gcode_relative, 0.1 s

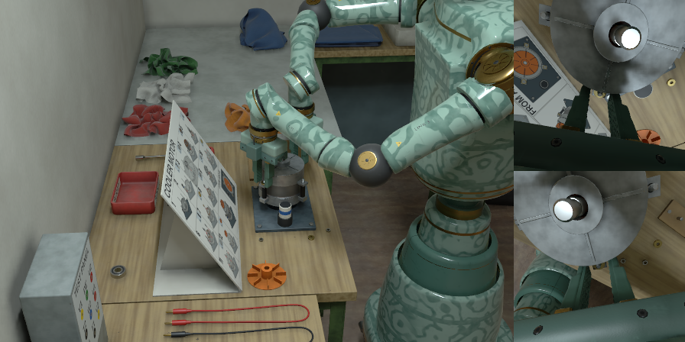R 438 -31 111, -1 1 -100, 70 -71 -1, 24. L 540 70 112, 1 -1 -100, -70 71 -1, 24. Base. Camera 635 1354 946, -5 -84 -53, -100 7 -1

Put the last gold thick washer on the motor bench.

T1 G91 G1 X0.2 Y0.0 Z-0.4 A0.0 B0.0 C0.0 S9.8
T2 G91 G1 X-0.1 Y0.4 Z-0.3 A0.0 B0.0 C0.0 S9.9
